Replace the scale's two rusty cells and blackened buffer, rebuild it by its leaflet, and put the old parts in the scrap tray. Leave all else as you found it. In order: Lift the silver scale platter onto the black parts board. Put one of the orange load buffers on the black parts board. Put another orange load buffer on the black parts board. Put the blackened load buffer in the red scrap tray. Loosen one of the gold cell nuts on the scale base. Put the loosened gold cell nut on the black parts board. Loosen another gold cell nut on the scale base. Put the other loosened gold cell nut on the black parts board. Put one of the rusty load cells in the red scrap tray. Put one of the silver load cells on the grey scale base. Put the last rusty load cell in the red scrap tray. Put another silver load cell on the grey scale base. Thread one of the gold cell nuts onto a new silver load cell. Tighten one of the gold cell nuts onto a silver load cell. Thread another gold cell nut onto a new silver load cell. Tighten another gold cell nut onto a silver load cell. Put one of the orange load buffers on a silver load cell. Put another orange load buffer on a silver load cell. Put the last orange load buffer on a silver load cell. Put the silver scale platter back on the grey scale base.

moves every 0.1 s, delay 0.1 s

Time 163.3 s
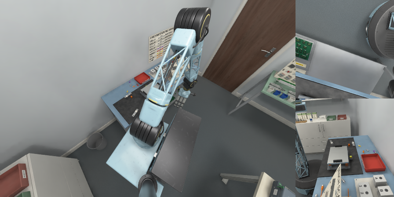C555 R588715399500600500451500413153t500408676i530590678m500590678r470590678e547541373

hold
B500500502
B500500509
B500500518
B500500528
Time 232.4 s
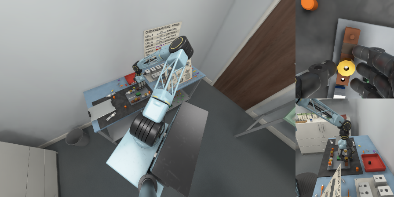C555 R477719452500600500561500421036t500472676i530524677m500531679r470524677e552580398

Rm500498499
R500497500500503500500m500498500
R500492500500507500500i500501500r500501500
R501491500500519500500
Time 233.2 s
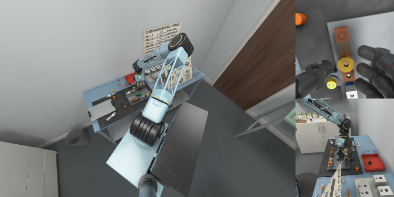C555 R478717452500600500517500401036t500469676i530528678m500529678r470528678e547574397

R501499500500546500500
R501500500500546500500
R501500500500547500500e483486499
R500500499500547500500
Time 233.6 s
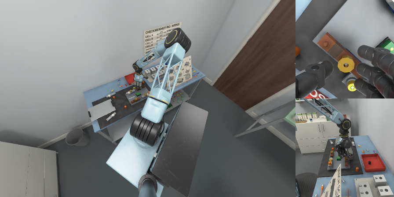C555 R478717452500600500453500412036t500469676i530528678m500529678r470528678e541568397

R502500499500548500500
R500499499500548500500e480486499
R500499499499548500500
R500499499499548500500
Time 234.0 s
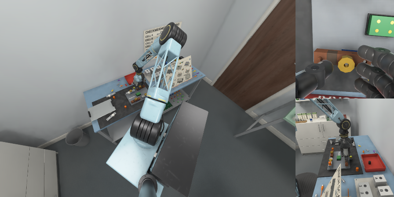C555 R478716452500600500408500461036t500469676i530528678m500529678r470528678e533562396

R501500499500549500500
R499500499500550500500
R499500499500551500500e476488498
R500499499500551500500
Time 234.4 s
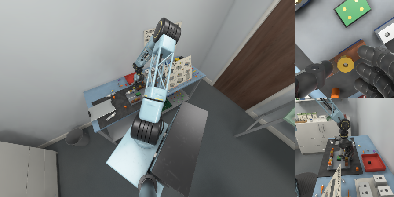C555 R478717452500600500404500530036t500469676i530528678m500529678r470528678e522556396

R500500498500552500500
R499499499500554500500
R499499499500555500500e471491498
R499500500500556500500
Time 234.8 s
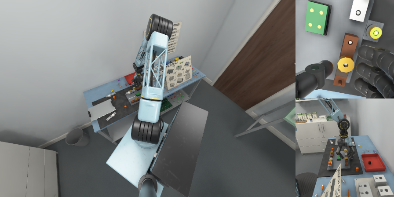C555 R478717451500600500450500587036t500469676i530528678m500529678r470528678e511552395

R499500500500557500500
R498500500500559500500
R499500500500560500500e468495496
R499499500500560499500
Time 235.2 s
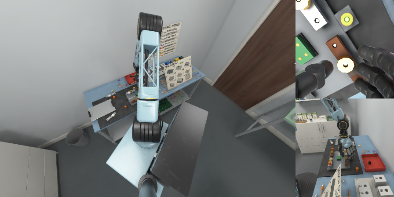C555 R477717451499600500530500595036t500469676i530528678m500529678r470528678e498550393

R500499500500559499500
R498499501500559500500e470498496
R500500501500560500500
R500500501500560500500
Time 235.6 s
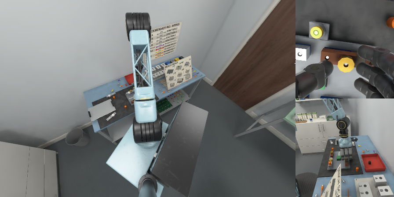C555 R477717451499600500591501541036t500469676i530528678m500529678r470528678e486549392

R499500501500560499500e470502496
R499500500500559499500
R501500501500559500500
R501500501501560500500
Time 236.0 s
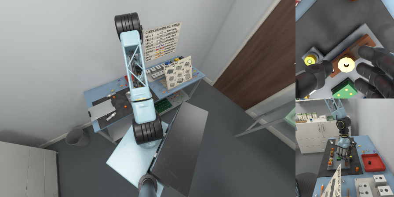C555 R477717452500600500591500458036t500469676i530528678m500529678r470528678e474550390

R501500501501559499500
R501500500500558499500
R500503500500554500500e472510496
R501507500500548500500
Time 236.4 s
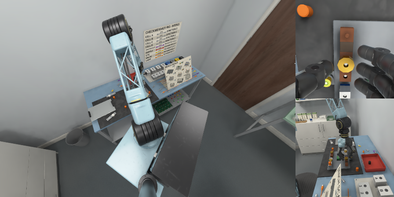C555 R477717452500600500530500405036t500469676i530528678m500529678r470528678e461554388

R501509499500536500500t500503500i500497500m500496500r500498500e475515499
R500507500500522500500t500507500i500493500m500493500r500494500e477513499
R499504500500510499500t500510500i500490500m500490500r500491500
Rt500501500i500501500m500499499r500501500
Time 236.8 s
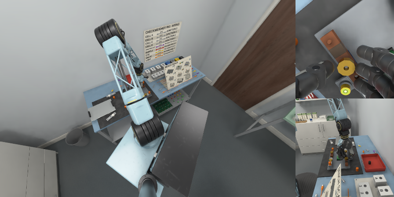C555 R478720452499600500485500401029t500473676i530524678m500525679r470525678e453558388

R501501500t500500499i500502500m500499499r500503500
Rt500503498i500502499m500497498r500502499
Rt500506497i500498499r500498499
R500500500500499500500t500505498
